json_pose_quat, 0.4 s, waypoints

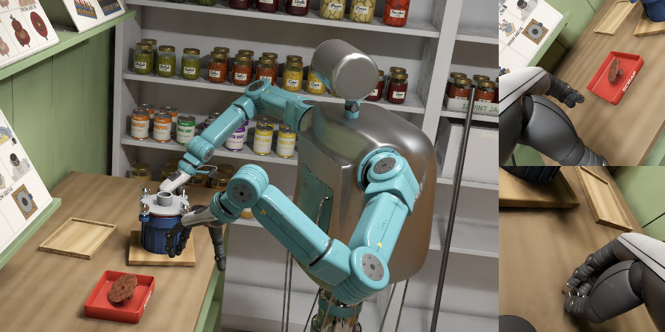R 415 -408 876, 0 0 -100, 96 27 0, 9, tips 15 33 125, 24 58 126, 6 57 126. L 513 271 1092, 0 0 -100, -71 71 0, 95, tips 15 9 124, 21 -98 126, 4 -103 126. Base. Camera 861 1459 1760, -33 -88 -35, -94 31 9
{"right": {"position": [0.415, -0.408, 0.876], "rotation": [0.000, 0.606, 0.795, -0.001], "gripper": 0.009, "thumb": [0.015, 0.033, 0.125], "index": [0.024, 0.058, 0.126], "middle": [0.006, 0.057, 0.126]}, "left": {"position": [0.513, 0.271, 1.092], "rotation": [0.002, 0.383, -0.924, 0.002], "gripper": 0.095, "thumb": [0.015, 0.009, 0.124], "index": [0.021, -0.098, 0.126], "middle": [0.004, -0.103, 0.126]}, "base": [0.000, 0.000, 0.000]}

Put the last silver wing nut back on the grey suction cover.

{"right": {"position": [0.416, -0.388, 0.967], "rotation": [0.001, 0.584, 0.812, -0.001], "gripper": 0.000, "thumb": [0.016, 0.043, 0.122], "index": [0.023, 0.051, 0.124], "middle": [0.006, 0.055, 0.125]}, "left": {"gripper": 0.096, "index": [0.021, -0.103, 0.125]}}
